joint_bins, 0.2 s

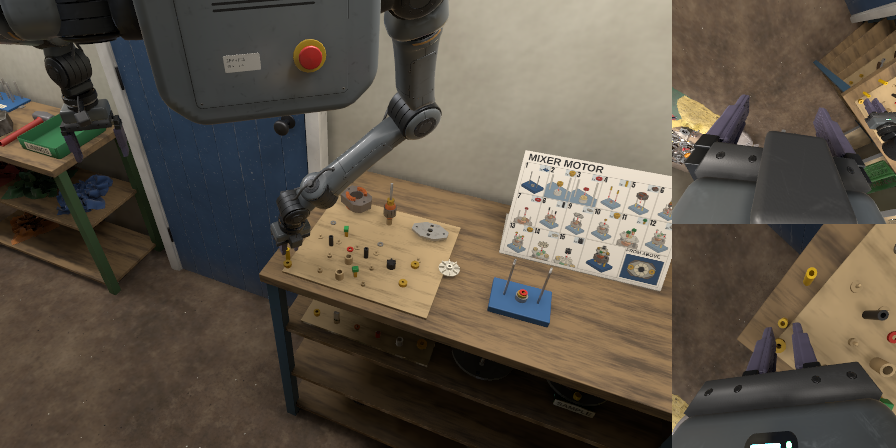R joints 22 18 -104 78 5 -55 -94, 232 -21 63, 33 8 -94, 23 -97 0, 26. L joints 77 80 -100 124 -71 -15 131, 318 388 385, 0 0 -100, 0 -100 0, 94. Torso joints 768. Base. Camera -754 51 995, 74 -16 -66, -22 -98 -1

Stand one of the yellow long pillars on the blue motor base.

127 123 129 116 127 135 129 70 128 128 128 128 128 128 128 255 128 128 128 128
